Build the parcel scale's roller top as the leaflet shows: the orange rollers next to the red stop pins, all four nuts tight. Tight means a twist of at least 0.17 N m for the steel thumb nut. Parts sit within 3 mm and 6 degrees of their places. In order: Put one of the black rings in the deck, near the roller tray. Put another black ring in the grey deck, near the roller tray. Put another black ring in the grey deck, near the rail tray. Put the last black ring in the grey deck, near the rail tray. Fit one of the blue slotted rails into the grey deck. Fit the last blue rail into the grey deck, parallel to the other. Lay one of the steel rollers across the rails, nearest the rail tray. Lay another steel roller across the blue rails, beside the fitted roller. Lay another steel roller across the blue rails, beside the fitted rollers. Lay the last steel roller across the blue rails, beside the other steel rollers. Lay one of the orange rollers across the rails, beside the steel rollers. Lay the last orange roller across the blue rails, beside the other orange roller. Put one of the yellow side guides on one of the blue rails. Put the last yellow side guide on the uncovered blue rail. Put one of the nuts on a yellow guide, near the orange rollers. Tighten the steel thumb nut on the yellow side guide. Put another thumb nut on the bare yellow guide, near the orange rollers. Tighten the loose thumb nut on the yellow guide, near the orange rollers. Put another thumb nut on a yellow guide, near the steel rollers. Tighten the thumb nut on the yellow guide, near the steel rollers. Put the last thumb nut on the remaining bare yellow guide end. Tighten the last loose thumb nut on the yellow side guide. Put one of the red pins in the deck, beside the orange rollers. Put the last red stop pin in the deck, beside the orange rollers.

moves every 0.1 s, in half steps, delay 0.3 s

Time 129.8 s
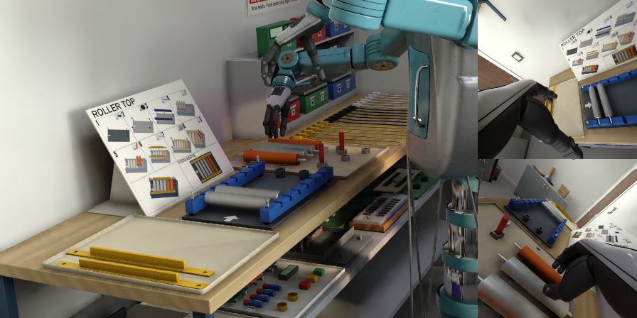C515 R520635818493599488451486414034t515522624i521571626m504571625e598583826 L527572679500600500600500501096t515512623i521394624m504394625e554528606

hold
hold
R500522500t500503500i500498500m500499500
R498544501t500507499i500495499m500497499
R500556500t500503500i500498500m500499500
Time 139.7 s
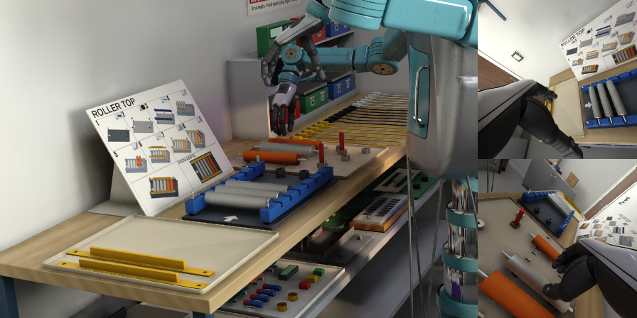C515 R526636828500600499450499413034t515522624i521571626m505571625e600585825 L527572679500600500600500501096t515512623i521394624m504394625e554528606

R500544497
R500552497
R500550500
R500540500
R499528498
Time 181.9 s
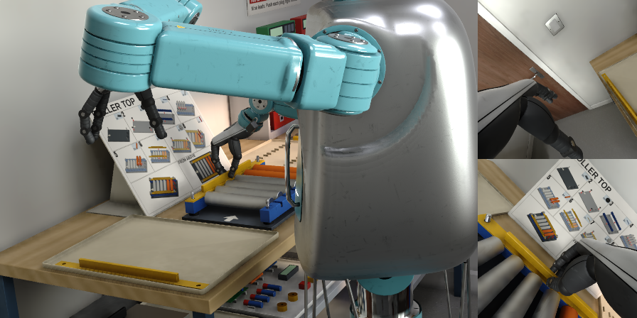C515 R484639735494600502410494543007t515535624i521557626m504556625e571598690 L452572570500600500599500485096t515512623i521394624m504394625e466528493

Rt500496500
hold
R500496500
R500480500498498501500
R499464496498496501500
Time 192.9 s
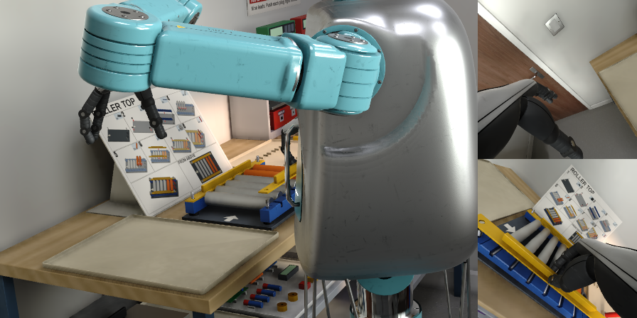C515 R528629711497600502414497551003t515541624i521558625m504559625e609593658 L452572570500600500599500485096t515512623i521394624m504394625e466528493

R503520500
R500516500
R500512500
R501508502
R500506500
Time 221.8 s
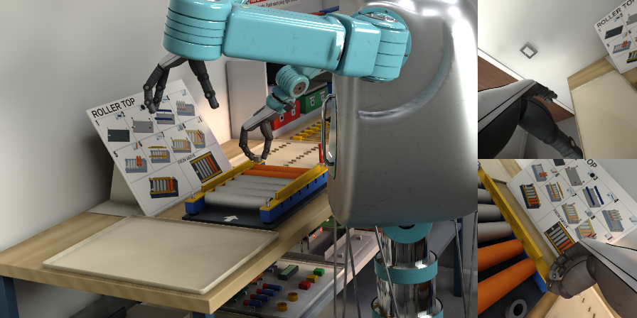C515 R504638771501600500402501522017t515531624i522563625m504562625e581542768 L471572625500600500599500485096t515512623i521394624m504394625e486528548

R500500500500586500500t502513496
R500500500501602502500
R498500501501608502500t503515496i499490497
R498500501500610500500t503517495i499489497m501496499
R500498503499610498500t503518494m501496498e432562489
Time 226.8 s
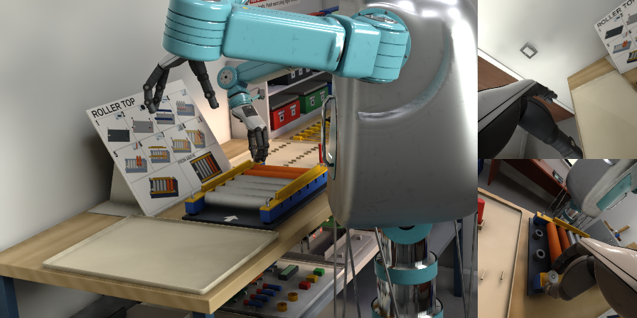C515 R504638771499600499548499412029t515525624i521569626m504569625e547567761 L471572625500600500599500485096t515512623i521394624m504394625e486528548

hold
hold
R500500500500504500500t500504500i500495500m500497500
R500500500500506500500t500505500i500493500m500495500
R500500500501508502500t500505500i500493499
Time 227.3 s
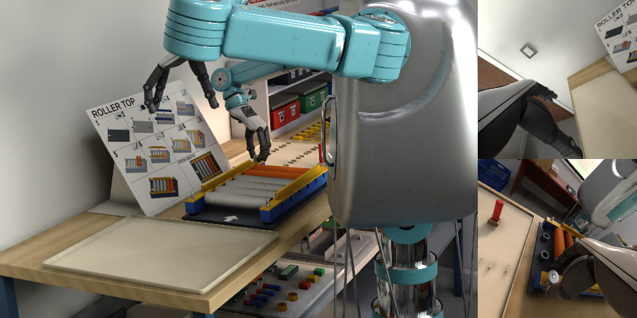C515 R504638772500600500556500417029t515525624i521569626m504569625e544568759 L471572625500600500599500485096t515512623i521394624m504394625e486528548

R500500500500514500500t499500500m500495500
R500500500500530500500t500506498i499495498m500499499
R500500500500550500500t502517494i499488496m500497498
R500500500500576500500t504527490i499483494m500495497
R500500500500596500500t504528490i499481493m500494498e576476527
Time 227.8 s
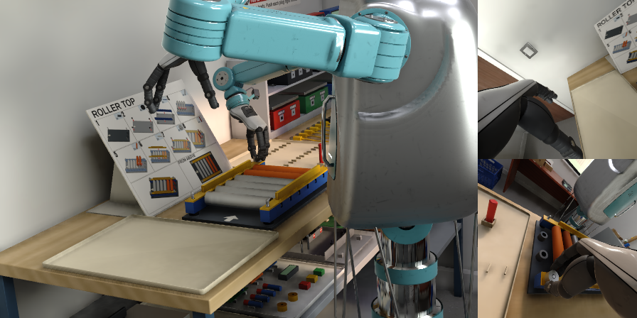C515 R504639771500600500545500411020t515528624i521563625m504562625e546568760 L471572625500600500599500485096t515512623i521394624m504394625e486528548

R499498498500606500500t504527490
R499498498498610501500i498480493m501494498
R499498498500610503500t504525491i498482493
R499498498500608503500t504523492i499484494m500496498
R498498501498602501500t504521493i499485495m500497499
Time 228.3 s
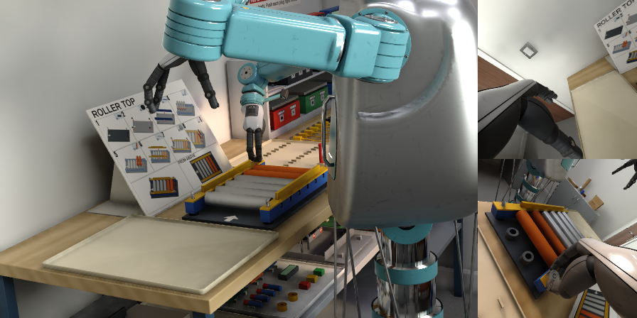C515 R504639772501600501473501404016t514531624i522562625m504561624e561564765 L471572625500600500599500485096t515512623i521394624m504394625e486528548

R498498501500594500500t504519494i499487496
R498500501500574500500t504517495i499488496m500498499
R498498501501550502500t503515495i499488496
R500498500501532502500t503514496i499489496m500498499
R498500501501526502500t503509498i499492498m500499500
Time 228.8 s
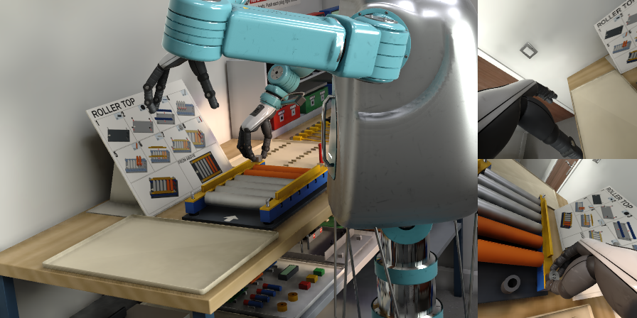C515 R504639771501600500407501463017t515530624i522562626m504562624e578548768 L471572625500600500599500485096t515512623i521394624m504394625e486528548

R498500501500524500500t503510497i499491497
R500498500500526500500t503511497
R500500500500526500500
R500500500498526501500t502512497i499490497
R500498500497526500500t502514496m500498499
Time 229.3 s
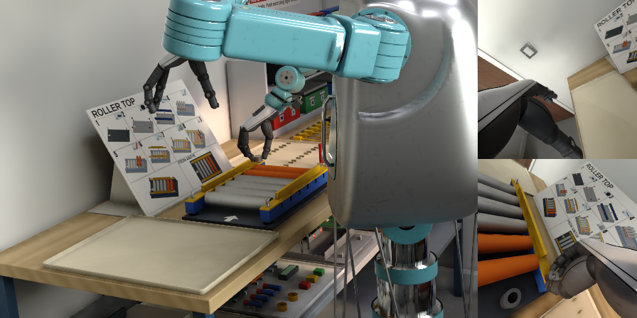C515 R504639772500600501400501490018t515530624i522563626m504562624e580543768 L471572625500600500599500485096t515512623i521394624m504394625e486528548

R500500500499532498500t503515496i499488497m500497499
R500500500500538500500i499488496
R500498500501540502500t503515496i499487496e513514500
R500500500500542500500
R498500501500542500500m501496499
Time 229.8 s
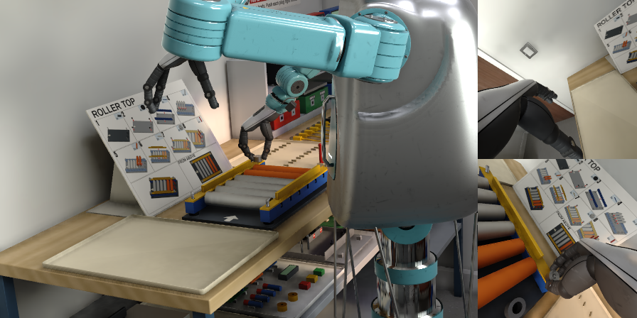C515 R504639771501600500401501516017t515530624i522562626m504562624e581542768 L471572625500600500599500485096t515512623i521394624m504394625e486528548

R500500500500558500500t503514496i498488496m501497499
R500500500500584500500i498489496
R498500501500602500500t503513496
R498498501500608500500i499489497m500498499
R500500500500610500500e434554495
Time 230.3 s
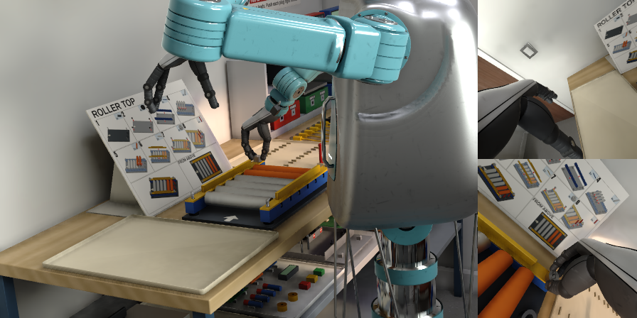C515 R504639771500600500419500558017t515530624i522562626m504562625e582546768 L471572625500600500599500485096t515512623i521394624m504394625e486528548

R500500500502610499500
R500498500500610497500
R500500500499610498500
R500500500499584498500
R502498499499540498500
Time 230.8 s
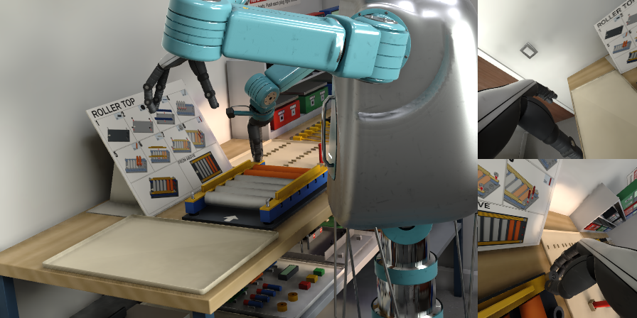C515 R504639772499600500503500600017t516529624i521562626m504561624e568558767 L471572625500600500599500485096t515512623i521394624m504394625e486528548

R502498499500510500500
hold
hold
hold
hold
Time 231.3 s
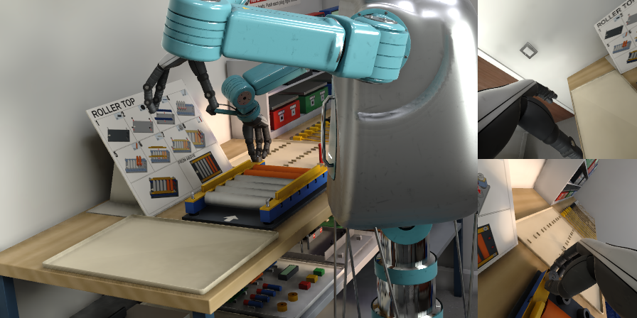C515 R504638772500600500548500588017t516529624i521562626m504561624e558565765 L471572625500600500599500485096t515512623i521394624m504394625e486528548

Ri499490496
hold
Rt502513497
Rt502514496i500488496
Rt502516495i500487496m500497499
hold
Rt501511497i499491497m500498499
R500498500500496500500t500503499i499498499m500500499
R500498500500490500500t500499500i500501500m500501500
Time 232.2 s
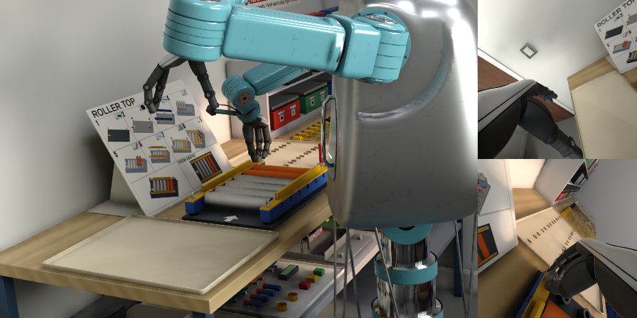C515 R504639772500600500548500588017t516530624i522562626m504561624e558565765 L471572625500600500599500485096t515512623i521394624m504394625e486528548

R502498499500472500500t500499500i500501500m500502500
R502500499500450500500t500498500i500502500m500502500
R500500500500422500500t500498500i500502500m500503500
R500500500500400500500t500496500i500504500m500504501
R500500500500392500500
R499500498498390501500t500498500
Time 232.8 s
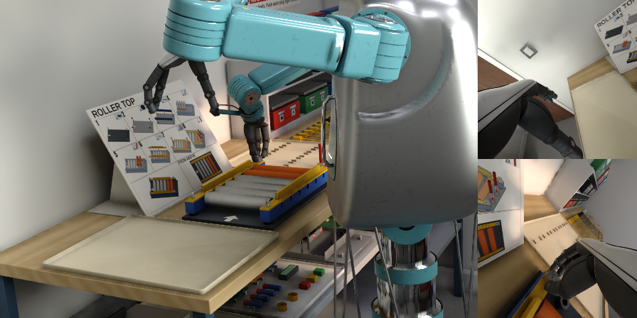C515 R504638772500600500529500596022t516528624i522565626m504563624e561563766 L471572625500600500599500485096t515512623i521394624m504394625e486528548

R499500498498390501500t499500500m500502500
R502500499500392500500
R503498500500406500500
R503500500498418501500i499500499
R500500500497428500500
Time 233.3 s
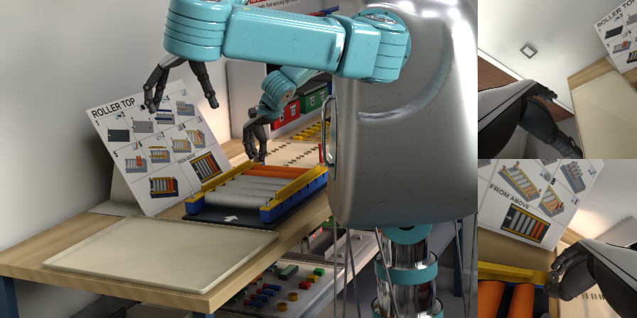C515 R503639771500600500439500579029t516524624i522569626m504568625e577550768 L471572625500600500599500485096t515512623i521394624m504394625e486528548

R498500501498448501500
R498498501500464503500
R501500502500472500500
R501500502500472500500
R500500500500472500500
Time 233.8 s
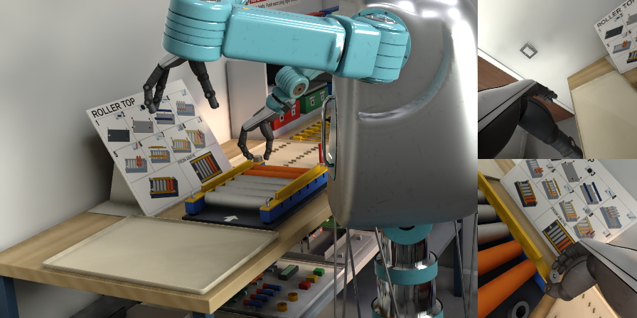C515 R504639771501600500402501521029t515524624i521569625m504569625e582544768 L471572625500600500599500485096t515512623i521394624m504394625e486528548

R498500501500472500500
R500500500500472500500
R500500500500470500500
R499500498500460500500
R499500498500448500500
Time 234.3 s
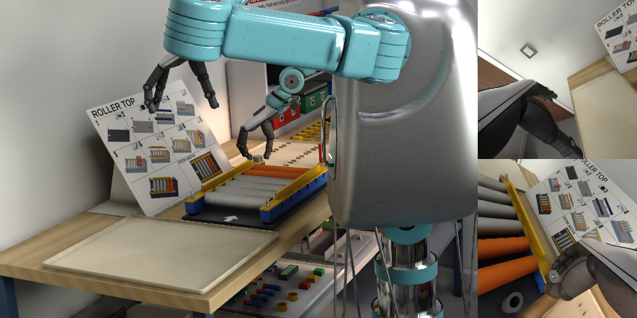C515 R504639771500600500400500496029t515524624i521569625m504569625e581543768 L471572625500600500599500485096t515512623i521394624m504394625e486528548

R499500498498444501500
R499500498498436501500
R500500500500416500500
R500500500503398500500
R500500500502392499500
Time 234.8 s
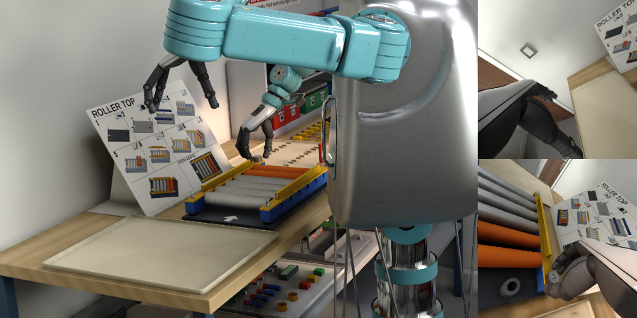C515 R504639771500600500409500458029t515524624i521569625m504569625e579548768 L471572625500600500599500485096t515512623i521394624m504394625e486528548

R500502500502390499500
R501502502502390499500e402546477
R501502502502390499500
R500500500503388498500
R500500500503402498500
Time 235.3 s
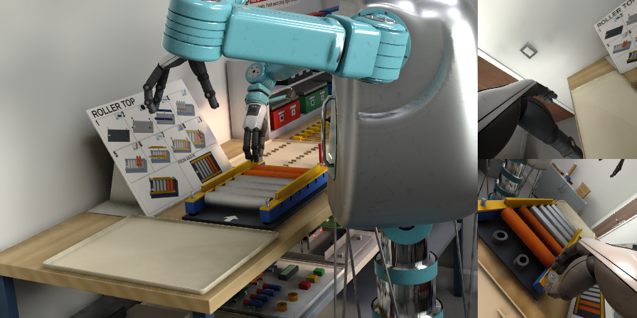C515 R504638771499600500474500403029t515525624i521569625m504568625e564562766 L471572625500600500599500485096t515512623i521394624m504394625e486528548

R500500503503442498500
hold
hold
R500500500
hold
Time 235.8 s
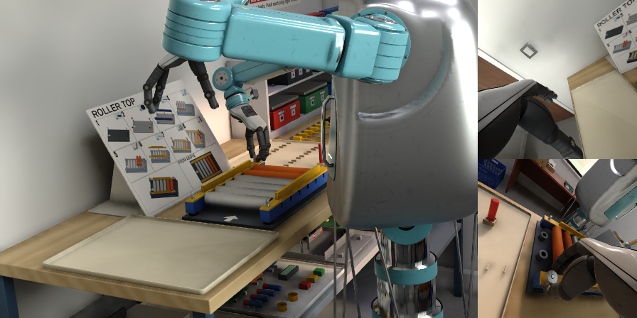C515 R504638771499600499555500417029t515525624i521569625m504569625e545567760 L471572625500600500599500485096t515512623i521394624m504394625e486528548

Rt500501500
R500500500500502500500t500505500i500497500m500496500
R500500500500504500500t500505500
R500500500500508500500t500505500i500497500m500496500
R500500500500512500500t500499500i500497501m500496501
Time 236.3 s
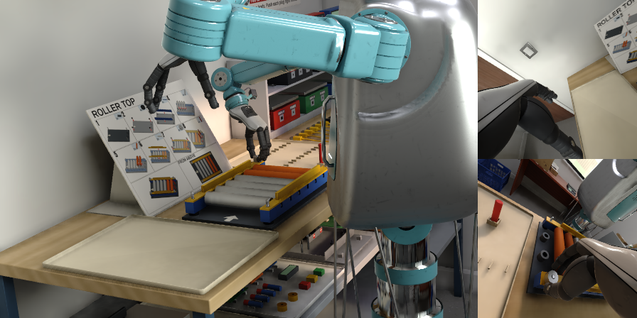C515 R504638771500600500556500417028t515525624i521569625m504568625e545568760 L471572625500600500599500485096t515512623i521394624m504394625e486528548

R500500500500524500500i500497500
R502500499500542500500t500502499m500499500e524492512
R502502499500568500500t501514496i500493497m500497498
R501502502500592500500t502523493i500489496m500495497
R500500500498604501500t504529489i499485494m500493496
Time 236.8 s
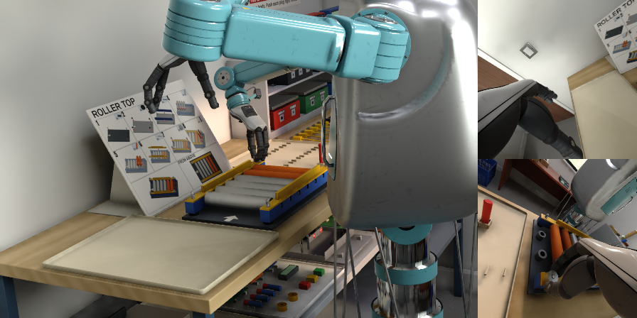C515 R504638771500600500539500408021t515527625i521564625m504562626e548567761 L471572625500600500599500485096t515512623i521394624m504394625e486528548

R502498499498608501500t506529489i499484494m500493497
R500498497498610501500i499483494
R500498497498610501500
R500498497498604501500t507526491i499484495m501494498
R500498497498598501500t506524492i499485495m501495498
